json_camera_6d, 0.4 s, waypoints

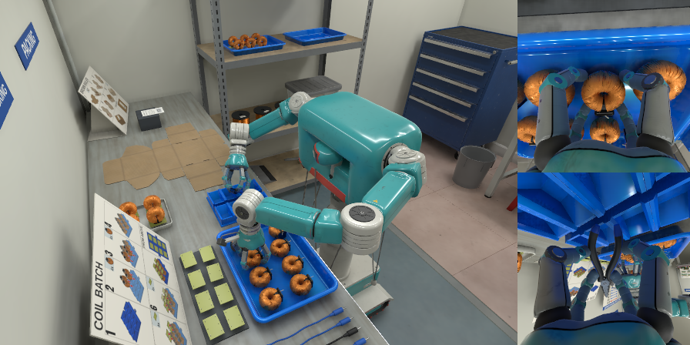R -86 60 1144, -6 98 -16, 55 -10 -83, 41, tips 0 -32 122, 38 0 122, 0 22 121, -19 0 121. L -21 261 977, 2 81 58, -92 -21 33, 60, tips 0 37 123, 38 0 123, 0 -36 123, -36 0 123. Base. Camera 1604, -2 -81 -58
{"right": {"position": [-0.086, 0.060, 1.144], "rotation": [0.831, 0.139, 0.539, 0.554, -0.103, -0.826], "gripper": 0.041, "thumb": [0.000, -0.032, 0.122], "index": [0.038, 0.000, 0.122], "middle": [0.000, 0.022, 0.121], "ring": [-0.019, 0.000, 0.121]}, "left": {"position": [-0.021, 0.261, 0.977], "rotation": [-0.385, 0.546, -0.744, -0.923, -0.207, 0.326], "gripper": 0.060, "thumb": [0.000, 0.037, 0.123], "index": [0.038, 0.000, 0.123], "middle": [0.000, -0.036, 0.123], "ring": [-0.036, 0.000, 0.123]}, "base": [0.000, 0.000, 0.000]}

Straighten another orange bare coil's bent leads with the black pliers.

{"right": {"position": [-0.085, 0.060, 1.144], "rotation": [0.831, 0.139, 0.539, 0.554, -0.103, -0.826], "gripper": 0.026, "thumb": [-0.001, -0.022, 0.118], "index": [0.016, 0.014, 0.116], "middle": [-0.010, -0.009, 0.099], "ring": [0.017, 0.006, 0.088]}, "left": {"position": [-0.021, 0.261, 0.977], "rotation": [-0.385, 0.546, -0.744, -0.923, -0.207, 0.326], "gripper": 0.041, "thumb": [0.000, 0.018, 0.117], "index": [0.010, 0.000, 0.114], "middle": [0.000, -0.008, 0.113], "ring": [-0.008, 0.000, 0.113]}, "base": [0.000, 0.000, 0.000]}
